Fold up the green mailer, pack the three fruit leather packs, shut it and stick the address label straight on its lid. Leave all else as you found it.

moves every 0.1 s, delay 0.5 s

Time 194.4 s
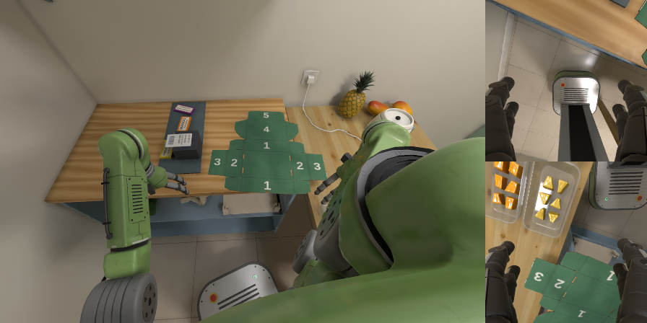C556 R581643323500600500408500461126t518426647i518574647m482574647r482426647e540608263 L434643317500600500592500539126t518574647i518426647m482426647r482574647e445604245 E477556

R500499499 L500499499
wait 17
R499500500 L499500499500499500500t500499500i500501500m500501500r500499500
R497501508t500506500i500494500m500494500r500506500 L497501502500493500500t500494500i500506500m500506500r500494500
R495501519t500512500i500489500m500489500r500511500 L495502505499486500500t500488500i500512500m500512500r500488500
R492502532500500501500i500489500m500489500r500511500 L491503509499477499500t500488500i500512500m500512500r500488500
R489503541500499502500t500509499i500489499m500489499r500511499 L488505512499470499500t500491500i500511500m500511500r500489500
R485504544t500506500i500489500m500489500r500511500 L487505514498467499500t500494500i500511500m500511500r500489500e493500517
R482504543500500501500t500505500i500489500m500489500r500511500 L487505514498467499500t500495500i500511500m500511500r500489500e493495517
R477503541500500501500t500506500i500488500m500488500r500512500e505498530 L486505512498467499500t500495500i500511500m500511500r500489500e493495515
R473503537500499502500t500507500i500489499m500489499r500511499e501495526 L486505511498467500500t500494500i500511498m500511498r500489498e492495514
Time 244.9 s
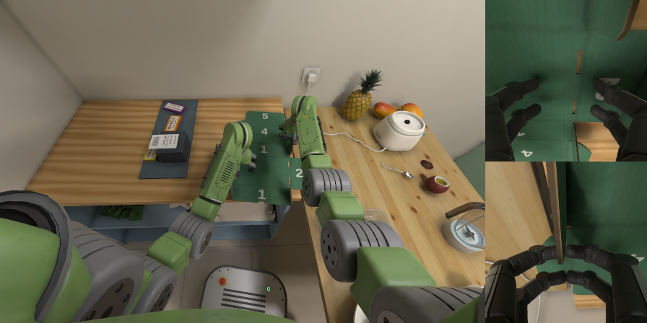C556 R555666402503594534400500510000t518492631i518505631m482506632r482493632e551605303 L497668362502598520400500509066t519541643i518459643m482459643r482541643e465626280 E508556

Rm500496497r500505497
Ri500497498
Rr500504497
Rt500502499
R501500498 L500501499501500500500
R501499496500501500500m500497498 L499503498503500500500
R501499495t500501499 L498506497504501500500
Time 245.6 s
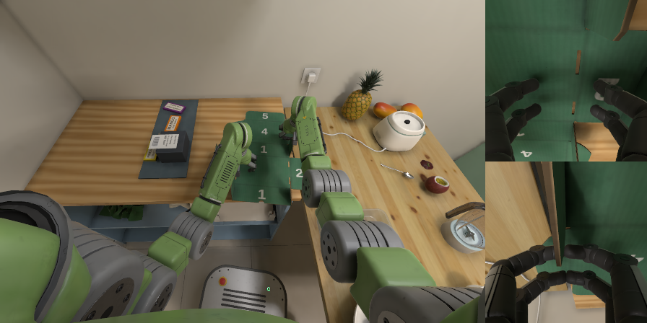C556 R554667402503594534400500510000t518492631i518505631m482506631r482494631e551606303 L497668362502598520400500509066t519541643i518459643m482459643r482541643e465627280 E508556

R500499496r500503498 L499510497
R500499496 L499514498
R500500496 L499518498
R499499496i500498498m500497498 L498520498
R499497497 L498520498t499499501
R499493496500500500500i500497498 Li500500502
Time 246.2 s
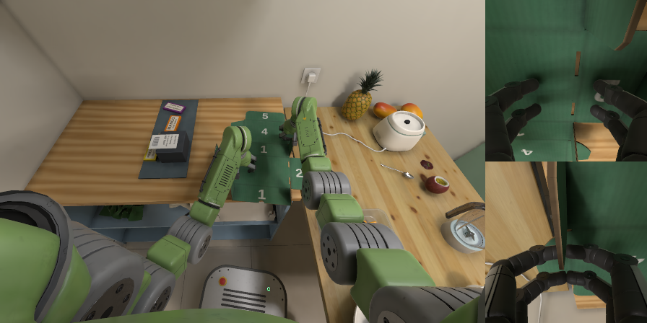C556 R555667401504594534401500510000t518492631i518505631m482506631r482494631e551607303 L497669362503597525401500510066t519541643i518458642m482459643r482541643e464628278 E508556

R499487493t500505497i500491495m500490494r500509494
R498484489t500510494i500485490m500484489r500516489 Li500500503
R498482487501500500500t500511492i500483488m500481487r500518487 Lt500498502
R498483484502500500500t500511492i500482487m500480486r500520486 Li500500504
R497484480503500500500t500513491i500481485m500479485r500521485 Lt500497502
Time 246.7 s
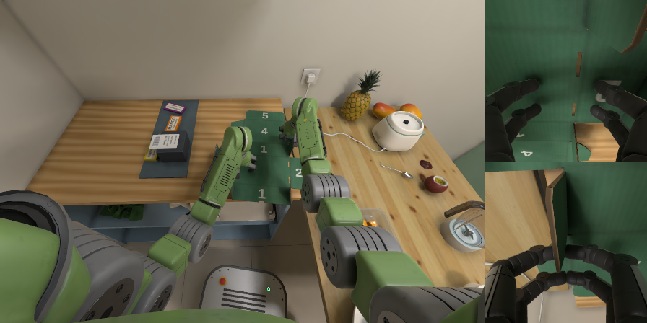C555 R555665400504594534401500510000t518492630i518504630m482506631r482494631e551608303 L497670363502597524400500510067t519542642i518459641m482459643r482541643e465628280 E508556

R497487478504500499500t500514490i500480484m500478484r500522484 Lt500497502
R497490476505500499500 Li500500504
R497495475506500500500r500523484
R497500474506500499500 Lt500497502i500500504
R497504474506500499500 Lt500496502
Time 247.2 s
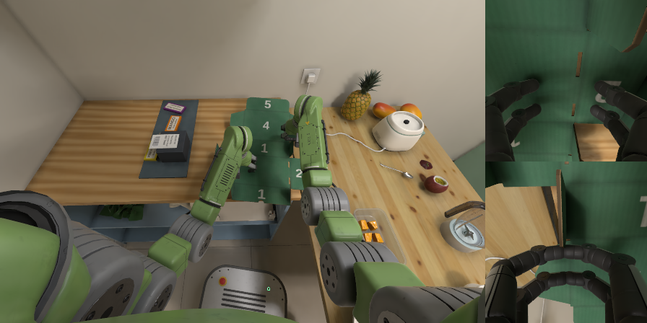C555 R554656393504593537401500510000t518494630i518503630m482505630r482495630e550613296 L497670363502597524401500510067t518542642i518459641m482459643r482541643e465628281 E508556

R497507476506500499500m500477483
R497511479505500500500
R498513483503500500500
R499513488
R499512493500500500500 Li500500503
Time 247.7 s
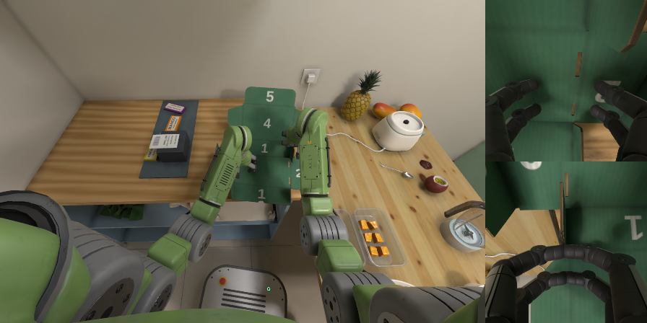C555 R553651380505588548401500510000t518494630i518503630m482505630r482495630e550623281 L497669363503597524401500510066t518542643i518459642m482459643r482541643e465628281 E508556

R499511497
R500509500500500500500 Lt501496501
hold
Lt501496500i500499502
hold
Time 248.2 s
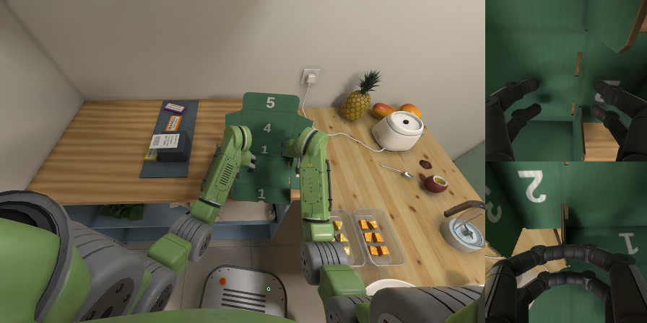C555 R552653370505584554401500510000t518494630i518503630m482505631r482495630e549630267 L497669364503597524401500510066t518541643i518459643m482459643r482541643e465628282 E508556

Lm500506503r500494503
hold
Lm500514498r500486498
Lm500514498r500486498
Lm500514497r500486497
Lm500513496r500487496
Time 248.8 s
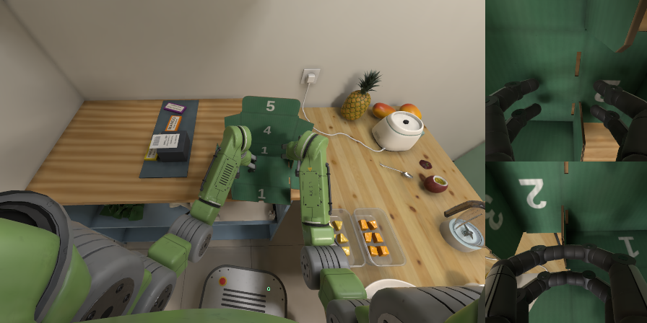C555 R551654369505584555401500510000t518494630i518503630m482505631r482495630e549631265 L497669364503597524401500511066t519541643i518458643m482459643r482541643e465628281 E508556

Lm500513496r500487496
Lm500513495r500487495
hold
hold
hold
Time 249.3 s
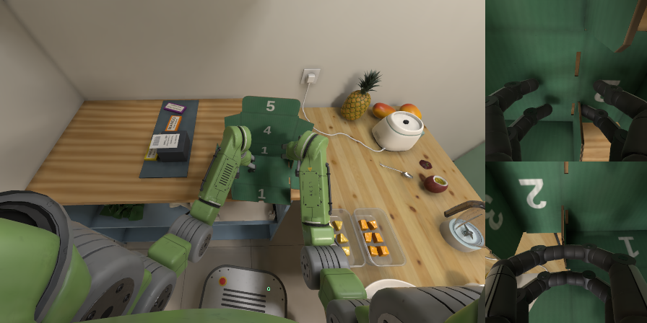C555 R551654369505584555401500510000t518494630i518503630m482505631r482495630e549631265 L497669364503597524401501511066t519541643i518458643m482476642r482524643e465628281 E508556

hold
Lm500509498r500491498
Lm500511494r500488494
Lm500511493r500488493
Lm500512493r500488493
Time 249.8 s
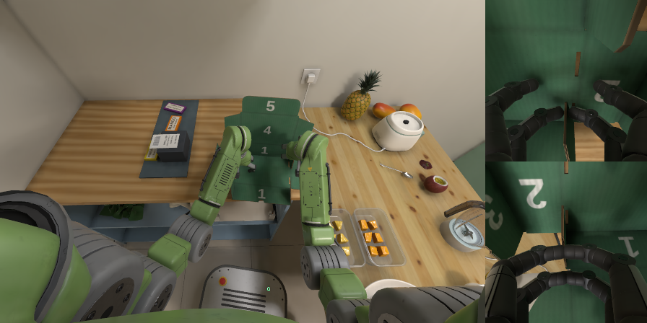C555 R551654369505584555401500510000t518494630i518503630m482505631r482495630e549631265 L497669364503597524401501511066t519541643i518458643m482490637r482511638e465628281 E508556

hold
Lm500511494
hold
hold
hold
R499501500495501500500
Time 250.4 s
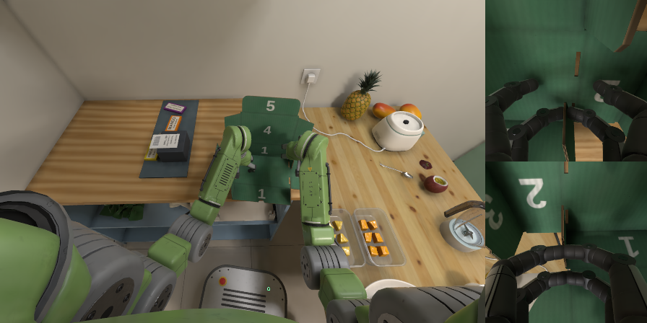C555 R551654369505584555401500510000t518494630i518503630m482505631r482495630e549631265 L497669364503597524401501511066t519540643i518458642m482493636r482508637e465628281 E508556

R498496495490501501500
R497490487487501501500
R496489477484501502500
R495492466484500502500e500492502
R495496457485500502500e500496491
R495498453486500501500 Le498508493
R495500452486500501500
R495502452486500502500t500510492i500484488m500482487r500518487e500482470 Le498509494
